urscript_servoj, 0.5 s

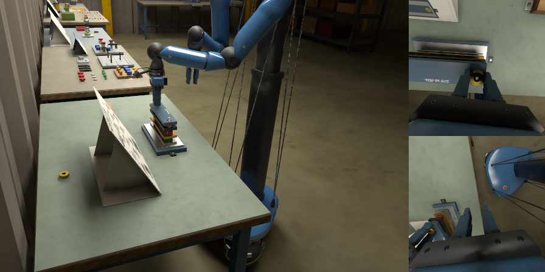R joints -25 -20 138 0 -111 -51, 293 -116 200, 11 5 -99, -97 24 -9, 26. L joints -34 28 71 0 -100 -168, 514 -77 150, 0 0 -100, -37 -93 0, 32. Torso joints 845. Base. Camera 1240 1159 691, -57 -69 -44, -79 61 5
servoj([-0.4401, -0.3498, 2.4089, -0.0022, -1.9399, -0.8921]) # right
rq_move(184) # right
servoj([-0.5934, 0.4932, 1.2453, 0.0010, -1.7405, -2.9310]) # left
rq_move(168) # left
set_torso([0.845])
set_base([0.000, 0.000, 0.0000])

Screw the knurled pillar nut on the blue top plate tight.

servoj([-0.5933, 0.4940, 1.2460, 0.0010, -1.7421, -2.9311]) # left
rq_move(141) # left
set_base([0.000, 0.000, -0.0002])
